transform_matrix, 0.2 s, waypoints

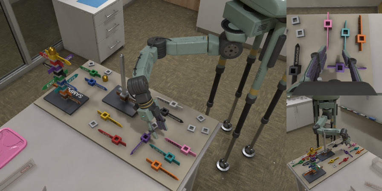R 716 197 849, -22 38 -90, 87 49 -1, 48. Base. Camera 1079 808 1802, -30 -63 -72, -91 42 0
matrix: -0.440 0.870 -0.224 0.716 0.783 0.494 0.379 0.197 0.440 -0.008 -0.898 0.849; gripper: 0.048
base: 0.000 0.000 0.000

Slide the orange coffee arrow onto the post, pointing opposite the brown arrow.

matrix: -0.436 0.875 -0.209 0.754 0.786 0.484 0.384 0.250 0.438 0.003 -0.899 0.848
